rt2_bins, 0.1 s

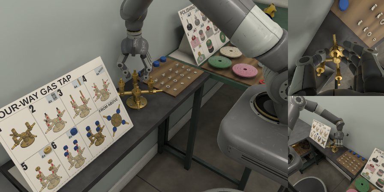R 631 -65 112, 0 0 -100, -82 -58 0, 40, tips 0 -32 176, 30 29 178, 0 31 178, -30 30 178. Base. Camera 8 666 727, 49 -62 -61, -79 -62 0

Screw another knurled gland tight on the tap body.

0 128 128 128 128 128 131 189 128 128 128 128 128 128 128 128 128 128 128 128 128 128 128
